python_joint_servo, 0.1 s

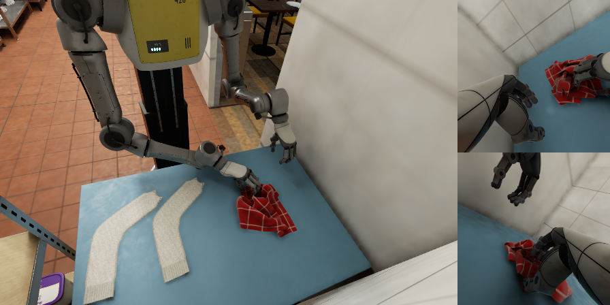R joints 17 7 -66 71 -62 -29 91, 518 159 872, 45 30 -84, 70 47 54, 47, tips 14 21 134, 25 83 135, 6 84 135, -11 84 131. L joints -6 13 -8 125 2 -82 16, 479 309 969, -1 0 -100, -100 -7 1, 50, tips 13 -18 134, 25 -84 136, 6 -84 135, -11 -85 131. Torso joints 930. Base. Camera 872 -219 1642, -54 38 -75, 48 87 10
right.servo_j([0.297, 0.120, -1.151, 1.243, -1.086, -0.500, 1.588])
right.gripper.move(0.047)
right.move_thumb(0.014, 0.021, 0.134)
right.move_index(0.025, 0.083, 0.135)
right.move_middle(0.006, 0.084, 0.135)
right.move_ring(-0.011, 0.084, 0.131)
left.servo_j([-0.107, 0.222, -0.143, 2.184, 0.042, -1.423, 0.276])
left.gripper.move(0.050)
left.move_thumb(0.013, -0.018, 0.134)
left.move_index(0.025, -0.084, 0.136)
left.move_middle(0.006, -0.084, 0.135)
left.move_ring(-0.011, -0.085, 0.131)
torso.move(0.930)
base.move(0.000, 0.000, 0.000)

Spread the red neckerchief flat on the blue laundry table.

right.servo_j([0.296, 0.118, -1.149, 1.243, -1.082, -0.499, 1.582])
right.gripper.move(0.050)
right.move_thumb(0.013, 0.018, 0.134)
left.servo_j([-0.105, 0.222, -0.142, 2.182, 0.043, -1.424, 0.276])
left.move_thumb(0.013, -0.017, 0.134)
left.move_middle(0.006, -0.084, 0.136)
